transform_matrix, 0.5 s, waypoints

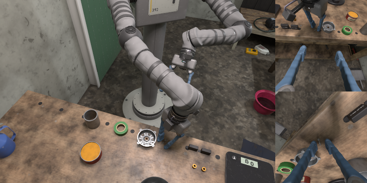R 744 -239 17, 9 -24 -97, 93 36 0, 24. L 574 -134 100, 55 -52 -65, -68 -73 0, 90. Camera 1021 -443 727, -61 19 -77, 30 95 0
right matrix: -0.343 0.935 0.095 0.744 0.903 0.355 -0.243 -0.239 -0.261 0.002 -0.965 0.017; gripper: 0.024
left matrix: 0.478 -0.683 0.552 0.574 -0.446 -0.730 -0.518 -0.134 0.757 0.001 -0.653 0.100; gripper: 0.090

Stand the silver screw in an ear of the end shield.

right matrix: -0.247 0.967 0.057 0.730 0.946 0.253 -0.205 -0.235 -0.212 0.003 -0.977 0.017; gripper: 0.032
left matrix: 0.478 -0.683 0.552 0.574 -0.446 -0.730 -0.518 -0.134 0.757 0.001 -0.654 0.100
